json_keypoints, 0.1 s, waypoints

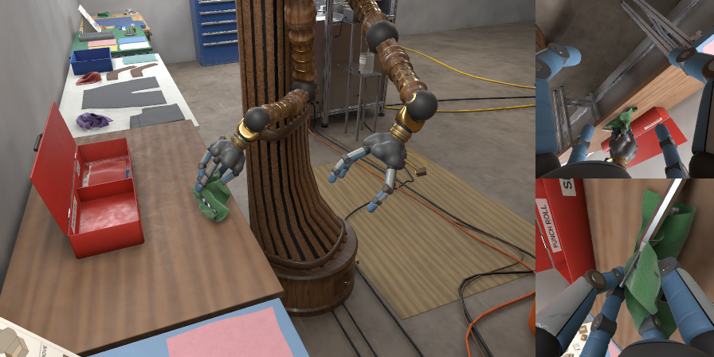R -78 -632 923, -48 -52 -70, 86 -11 -50, 0, tips 0 -9 181, 17 -3 176, 4 8 182, -9 0 183. L 406 -546 990, -44 -39 -81, 70 -72 -2, 160, tips 0 89 179, 90 0 179, 0 -90 179, -90 0 179. Base. Camera 643 -1505 1599, -41 76 -51, 89 46 -3
{"right": {"points": [-19.8, -569.2, 1007.6, -86.1, -630.5, 928.1, -68.9, -632.8, 918.0], "thumb": [0.0, -8.9, 181.1], "index": [16.9, -3.3, 175.6], "middle": [4.0, 7.6, 181.9], "ring": [-8.9, 0.4, 183.3]}, "left": {"points": [458.5, -499.0, 1087.4, 468.6, -610.9, 988.2, 343.7, -481.8, 992.6], "thumb": [0.0, 89.4, 178.5], "index": [89.6, 0.1, 178.9], "middle": [0.0, -89.9, 178.7], "ring": [-90.1, 0.0, 179.1]}, "base": [0.0, 0.0, 0.000]}

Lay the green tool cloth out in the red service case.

{"right": {"points": [-23.7, -573.3, 1007.0, -90.5, -635.1, 928.1, -73.4, -637.4, 918.0], "thumb": [0.0, 18.8, 162.3], "index": [-6.8, -0.2, 159.8], "middle": [0.2, -30.1, 154.2], "ring": [34.1, 0.3, 154.2]}, "left": {"points": [458.7, -500.4, 1088.0, 468.2, -611.1, 987.8, 344.3, -482.2, 993.2], "thumb": [0.0, 90.1, 179.0], "index": [90.2, 0.1, 178.4], "middle": [0.0, -89.4, 178.5], "ring": [-90.2, 0.0, 178.5]}, "base": [-0.3, 0.4, 0.000]}
